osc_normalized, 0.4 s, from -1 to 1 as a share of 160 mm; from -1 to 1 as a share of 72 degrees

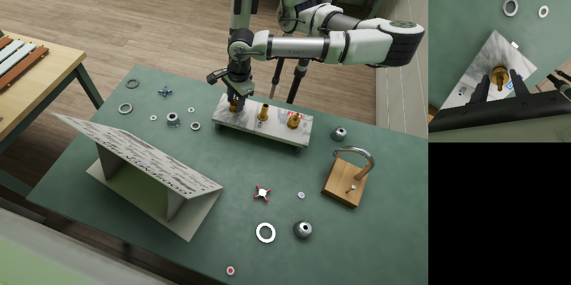R 494 -227 108, 1 -1 -100, -88 -48 0, 44. Base. Camera 1040 -330 719, -54 3 -84, 6 100 0

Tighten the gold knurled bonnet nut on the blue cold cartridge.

[-0.002, -0.002, 0.005, -0.003, 0.004, 0.629, 0.19, 0.000, 0.000, 0.000]
